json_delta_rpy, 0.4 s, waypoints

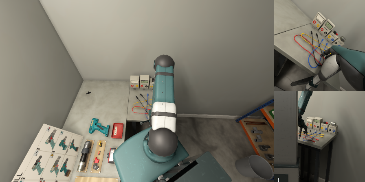R 296 -142 62, 0 0 -100, 83 -56 0, 72, tips 15 -12 123, 16 105 124, 6 44 75. Base. Camera 6 138 950, 53 -28 -80, -47 -88 0

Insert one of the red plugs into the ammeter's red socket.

{"arm": {"position": {"x": -0.4, "y": 0.0, "z": 0.1}, "rotation": {"roll": 0.1, "pitch": -0.1, "yaw": 0.1}, "thumb": {"thumb_x": -0.1, "thumb_y": 0.3, "thumb_z": 0.1}, "index": {"index_x": 0.2, "index_y": 0.1, "index_z": 0.4}, "middle": {"middle_x": -0.5, "middle_y": -0.7, "middle_z": 0.7}}, "base": {"forward": 13.3, "left": -0.4, "turn_left": -3.8}}
